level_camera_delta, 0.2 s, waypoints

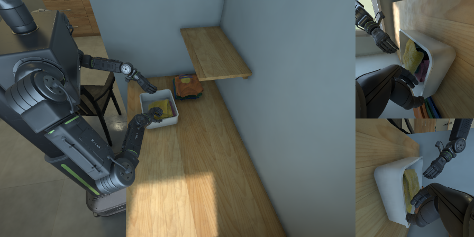R -88 767 615, 70 67 25, -30 -4 95, 22, tips 13 22 104, 18 56 105, 3 57 105, -10 57 102, -23 59 92. L -149 768 851, 67 66 34, -36 -11 92, 27, tips 12 -20 105, 18 -59 105, 4 -60 105, -11 -61 102, -23 -62 92. Base. Camera 864, 1 78 62, 100 -2 0

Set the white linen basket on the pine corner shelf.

R502508500500500500499i500500500m500500500r500500500l500500500 L501507500500500500501t500500500i500500500m500501500r500500500l500500500 B500500500
